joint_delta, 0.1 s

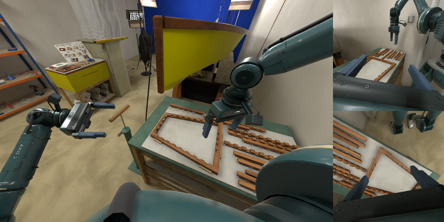R joints -8 145 2 136 131 -48 35, 305 -286 298, 0 0 -100, 0 100 0, 110. L joints 36 28 -18 89 -58 89 -77, 447 97 327, -25 -97 -7, -94 25 -21, 110. Torso joints 452. Base. Head -17 40. Camera 112 -25 609, 73 -22 -65, -29 -96 0

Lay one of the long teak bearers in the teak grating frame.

R503500499503500501501500 L499501501502501500500500 B534483554
